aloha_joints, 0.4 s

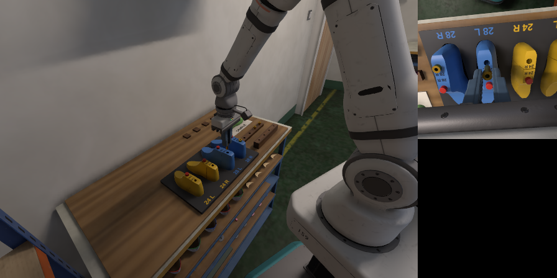R joints 77 22 123 0 35 -7, 158 -414 155, 0 0 -100, 94 35 0, 14. Torso joints 574. Base. Camera 462 78 589, -34 -74 -58, -88 47 -8
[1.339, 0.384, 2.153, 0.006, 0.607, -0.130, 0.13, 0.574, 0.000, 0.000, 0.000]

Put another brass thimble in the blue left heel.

[1.340, 0.401, 2.161, 0.006, 0.582, -0.131, 0.00, 0.574, 0.000, 0.000, 0.000]
